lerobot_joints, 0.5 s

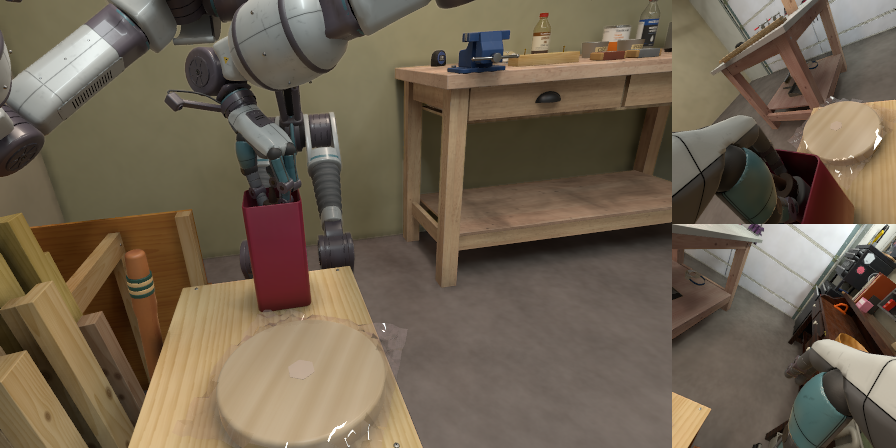R joints 75 42 -25 110 39 -93 32, 785 -282 335, 0 0 -100, 100 0 0, 119, tips 21 -14 152, 30 130 154, 6 130 155. L joints 121 13 -114 132 66 -112 172, 462 -6 198, 2 2 -100, -63 -77 -3, 15, tips 21 -33 153, 23 -83 155, 8 -55 90. Torso joints 328. Camera 1151 88 445, -92 2 -40, 5 100 -6
{"right_j1.pos": 74.6, "right_j2.pos": 41.5, "right_j3.pos": -25.1, "right_j4.pos": 110.1, "right_j5.pos": 38.9, "right_j6.pos": -92.8, "right_j7.pos": 31.7, "right_grip.pos": 100, "right_thumb_x.pos": 21.3, "right_thumb_y.pos": -13.5, "right_thumb_z.pos": 151.9, "right_index_x.pos": 30.0, "right_index_y.pos": 129.6, "right_index_z.pos": 153.6, "right_middle_x.pos": 5.7, "right_middle_y.pos": 130.2, "right_middle_z.pos": 154.5, "left_j1.pos": 121.3, "left_j2.pos": 13.0, "left_j3.pos": -114.0, "left_j4.pos": 131.8, "left_j5.pos": 66.4, "left_j6.pos": -112.2, "left_j7.pos": 172.4, "left_grip.pos": 13, "left_thumb_x.pos": 21.4, "left_thumb_y.pos": -33.2, "left_thumb_z.pos": 153.2, "left_index_x.pos": 22.7, "left_index_y.pos": -83.4, "left_index_z.pos": 154.5, "left_middle_x.pos": 8.2, "left_middle_y.pos": -54.7, "left_middle_z.pos": 90.4, "t1.pos": 327.5}

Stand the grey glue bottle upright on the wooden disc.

{"right_j1.pos": 74.3, "right_j2.pos": 41.6, "right_j3.pos": -25.1, "right_j4.pos": 110.1, "right_j5.pos": 38.8, "right_j6.pos": -92.6, "right_j7.pos": 31.8, "right_grip.pos": 100, "right_thumb_x.pos": 21.3, "right_thumb_y.pos": -13.5, "right_thumb_z.pos": 151.9, "right_index_x.pos": 30.0, "right_index_y.pos": 129.5, "right_index_z.pos": 153.6, "right_middle_x.pos": 5.7, "right_middle_y.pos": 130.2, "right_middle_z.pos": 154.5, "left_j1.pos": 123.9, "left_j2.pos": 13.5, "left_j3.pos": -110.8, "left_j4.pos": 133.6, "left_j5.pos": 70.5, "left_j6.pos": -113.5, "left_j7.pos": 172.2, "left_grip.pos": 0, "left_thumb_x.pos": 23.3, "left_thumb_y.pos": -51.4, "left_thumb_z.pos": 148.4, "left_index_x.pos": 25.7, "left_index_y.pos": -65.4, "left_index_z.pos": 149.5, "left_middle_x.pos": 8.3, "left_middle_y.pos": -54.5, "left_middle_z.pos": 82.8, "t1.pos": 329.7}
